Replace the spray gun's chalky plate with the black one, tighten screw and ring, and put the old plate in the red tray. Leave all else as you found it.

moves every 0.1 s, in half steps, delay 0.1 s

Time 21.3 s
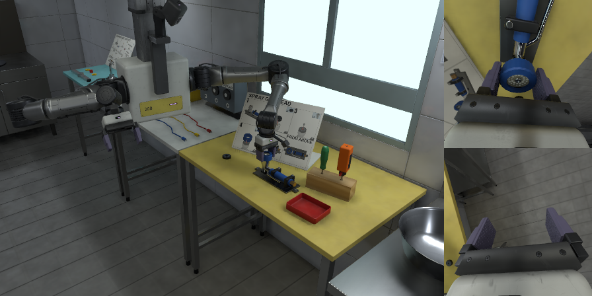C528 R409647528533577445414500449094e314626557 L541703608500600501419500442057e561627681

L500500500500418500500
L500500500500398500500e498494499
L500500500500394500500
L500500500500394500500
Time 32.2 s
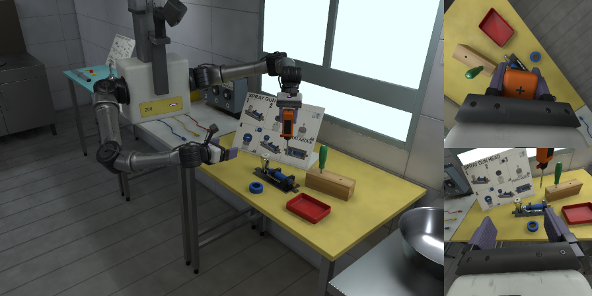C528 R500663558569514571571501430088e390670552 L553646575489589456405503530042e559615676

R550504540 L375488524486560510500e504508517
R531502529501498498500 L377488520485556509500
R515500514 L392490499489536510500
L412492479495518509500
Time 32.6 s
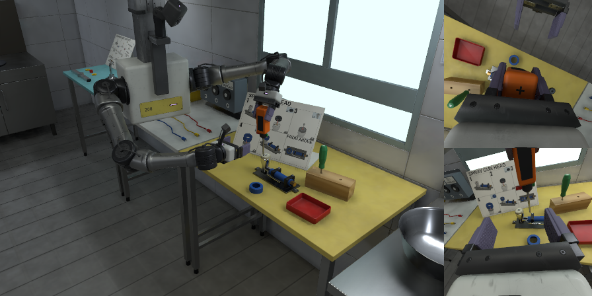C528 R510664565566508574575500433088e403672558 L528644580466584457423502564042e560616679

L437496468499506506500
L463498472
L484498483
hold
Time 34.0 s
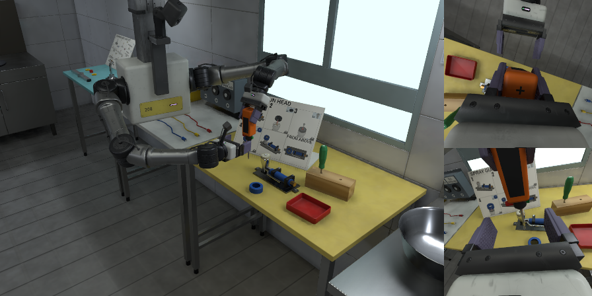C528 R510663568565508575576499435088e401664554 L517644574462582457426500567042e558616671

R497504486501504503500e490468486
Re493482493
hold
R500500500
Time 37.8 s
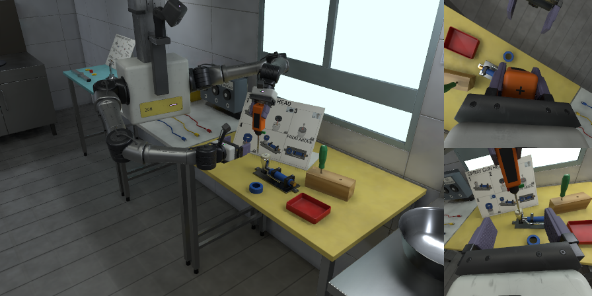C528 R510664565567509574574500433088e399657551 L530646591471582451414500551042e561619693

L543518555499482502500
L529528537501484503500
L513530517
L504526505
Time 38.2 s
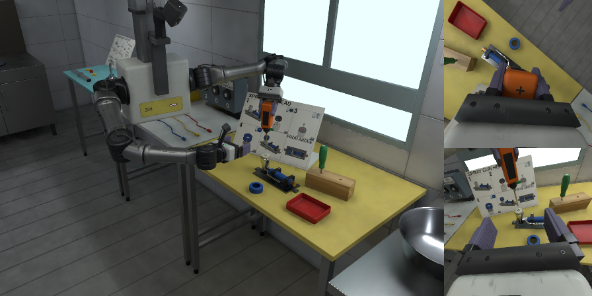C528 R510664565567509574574500433088e399657551 L540650604478582447408500539042e560625709

L500516500
hold
hold
hold
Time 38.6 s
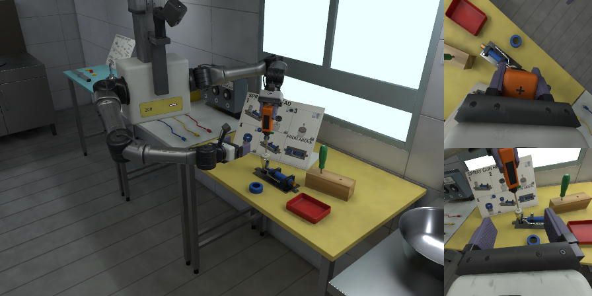C528 R510664565567509574574500433088e399657551 L540654605478582447407500538042e560627710

L500502500
L500506500
L500508500
L500506500
L502506501
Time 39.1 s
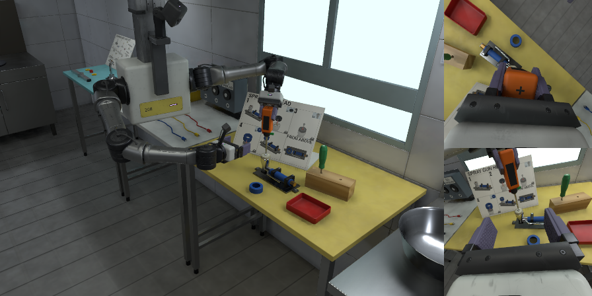C528 R510664565567509574574500433088e399658551 L540655605478582447407500538042e560627710

L502508501
L502508501
L500510500
hold
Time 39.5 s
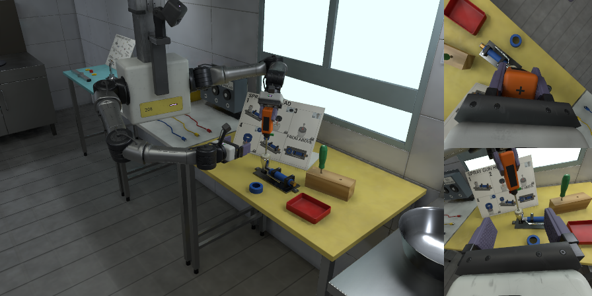C528 R510664565567509574574500433088e399657551 L540656605478582447407500538042e560628710

hold
L500510500
hold
L500512500
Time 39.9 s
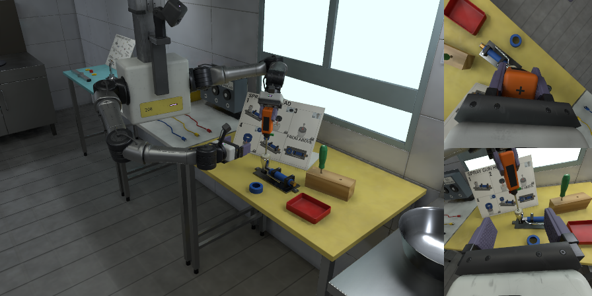C528 R510664565567509574574500433088e399658551 L540656605478582447408500538042e560628710

hold
hold
hold
R497500501
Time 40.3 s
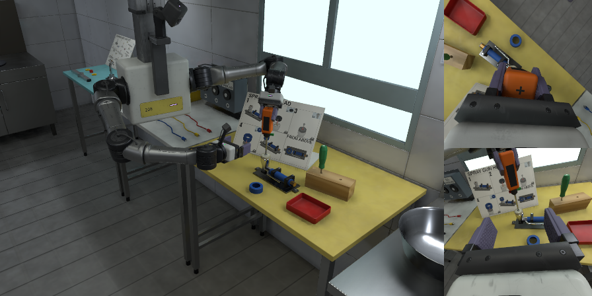C528 R510664565567509574574500433088e399658551 L540656605478582447408499538042e560628710

hold
hold
hold
hold
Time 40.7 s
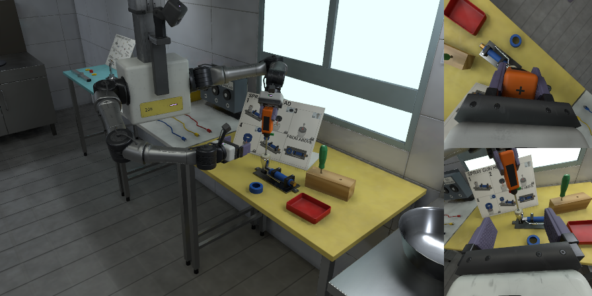C528 R510664565567509574574500433088e399658551 L540655605478582447408499538042e560628710

hold
hold
hold
L498516499
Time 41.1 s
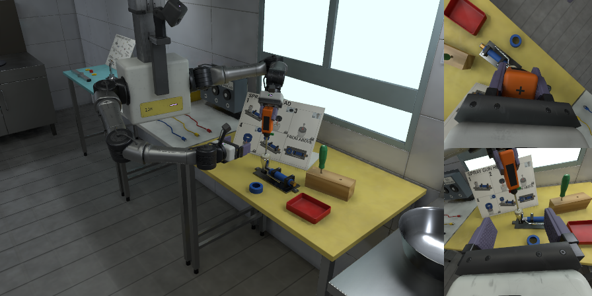C528 R510664565567509574574500433088e399658551 L540655605478582447408499538042e560627710

hold
L498516499
L500516500
hold
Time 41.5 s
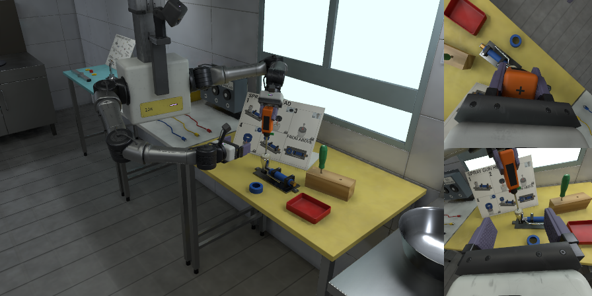C528 R510664565567509574574500433088e399658551 L540655605478582447408499538042e560627710

hold
L498516499501498498500
hold
L497514501
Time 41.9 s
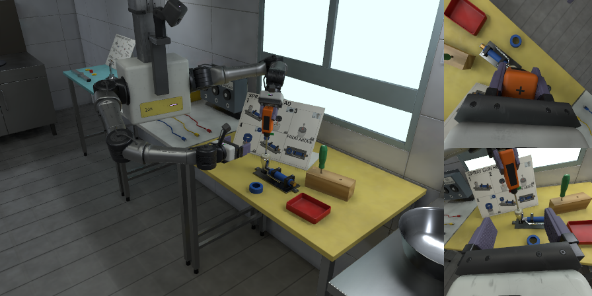C528 R510664565567509574574500433088e399658551 L540655605478582447407499538042e560627710

hold
hold
L500514500
hold
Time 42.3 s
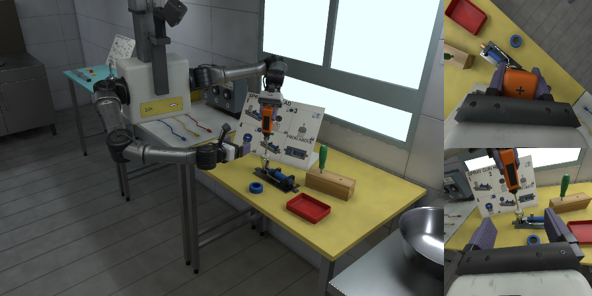C528 R510664565567509574574500433088e399658551 L540655605478582446407500537042e560627710

hold
L500498500
L498484499501502498500
L492470490499506497500
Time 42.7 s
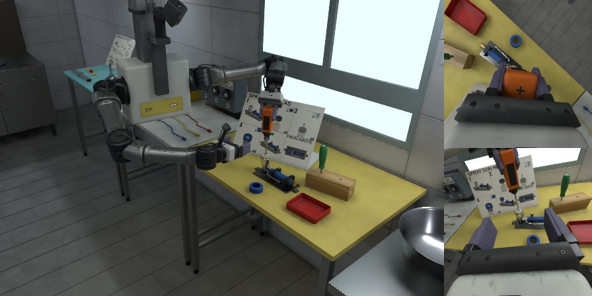C528 R510664565567509574574500433088e399658551 L540655605478582447407500537042e560627710

L485462479498512496500
L469468455499518497500e505468447
L449478433502520501500
L436480413502522504500
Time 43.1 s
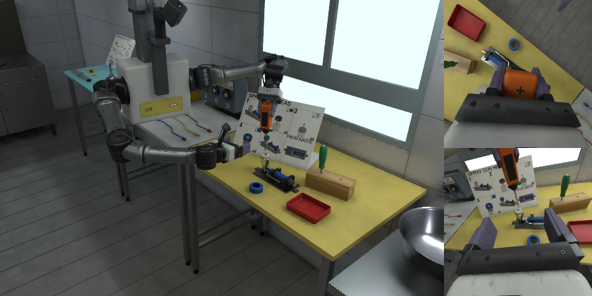C528 R510664566567509574574500433088e399657551 L537649600476582448410501544042e560624704

L431480406502522504500
L434480412501522503500
L443484425501520503500e486476409
L458486446497518501500
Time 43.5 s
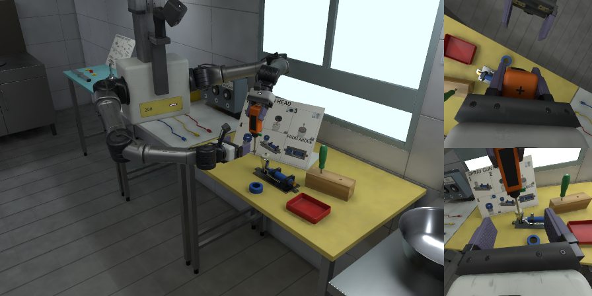C528 R509664565567509574574500433088e399657551 L523645582466582454419498558042e560617682

L474490465497516498500
L491496485497510498500
L498498496
hold
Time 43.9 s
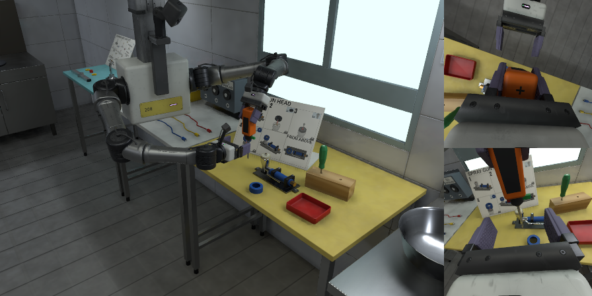C528 R509664565567509574574500433088e399657551 L517643574461582457426500567042e558615671

hold
R512500515
R526500530
R540500549
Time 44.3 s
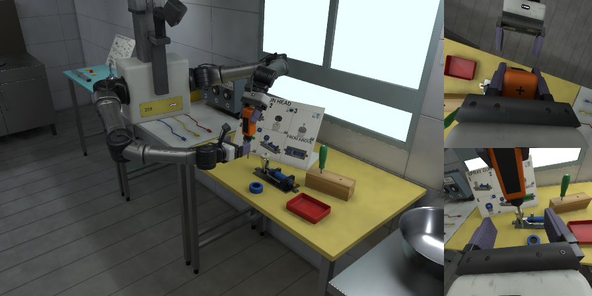C528 R510664566567509574574500433088e400657551 L517643574461582457426500567042e558615671

R546500555
R540500549
R527500536
R507500523
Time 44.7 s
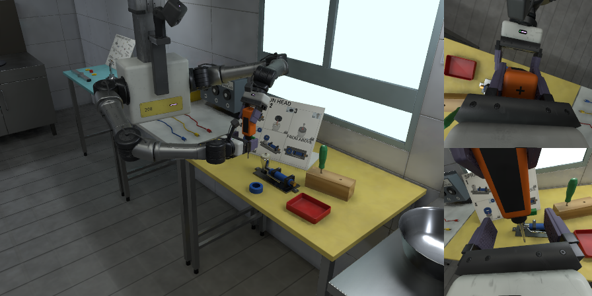C528 R519664576567509574574500433088e407658555 L517643574461582457426500567042e558615671

R489500517
R481500516
R482500514
R489500510
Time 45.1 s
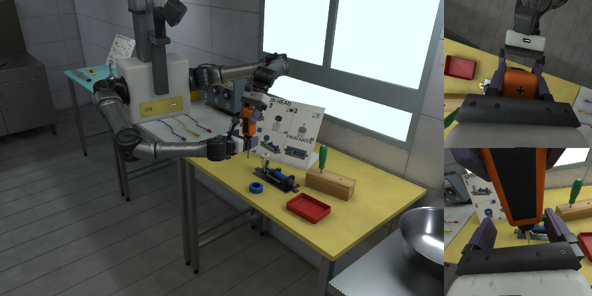C528 R518664581567509573574500432088e405659554 L517643574461582457426499567042e558615671

hold
R510500492
R516498482
R507498469e511488502
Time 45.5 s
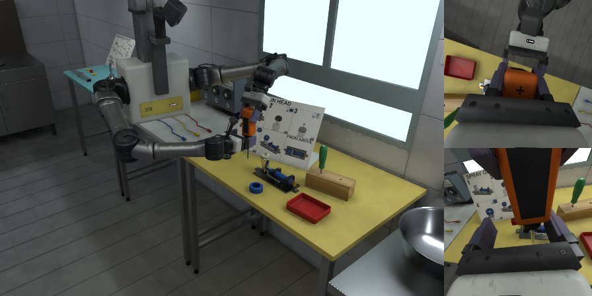C528 R517664581567509574574500433088e405659554 L517644574461582457426500567042e558615671

R489500458
R468500445
R460500440
R463500449
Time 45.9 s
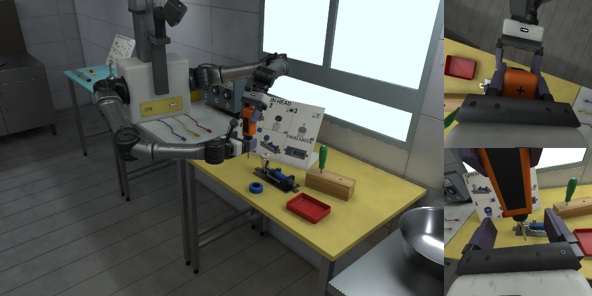C528 R515664573567509574574500433088e404657553 L517643574461582457426500567042e558615671

R473500467
R486500484
hold
hold
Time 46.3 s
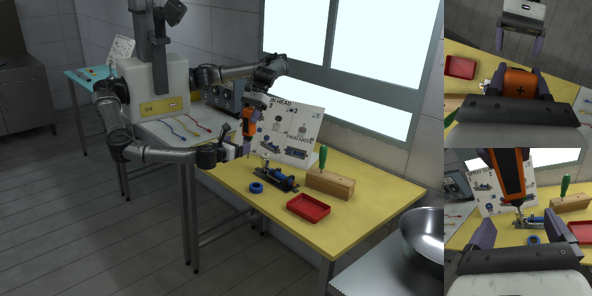C528 R509664566567509574574500433088e399657551 L517644574461582457426500567042e558615671

hold
R486504496503504514460 L501478498
R468510492506510528460 L501456498
R445516482504518535460 L500424500
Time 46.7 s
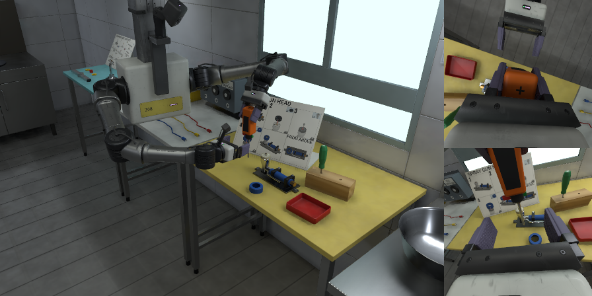C528 R508664565568512573572506431088e398657551 L517641574461582457426500567042e558615671

R427522478497524538500 L500400500
R410526475493528542466e394420465 L498378499e481446488
R400528471490532546500 L498372499e476440485
R395528468489536545500 L500378500
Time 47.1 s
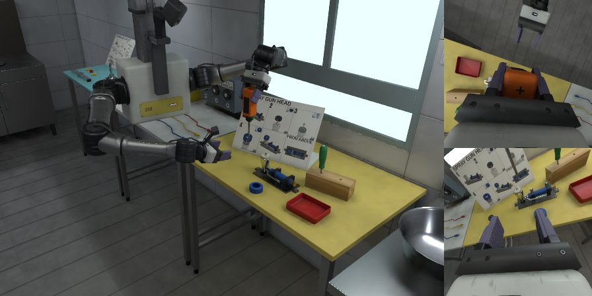C528 R492669561574533559554522419056e380646544 L517620574461582457426500567042e555607670

R393530467488538542500 L501392498
R394530470489540540500 L500420500
R397528469490542539500 L500450500
R406524473492540535500 L500476500
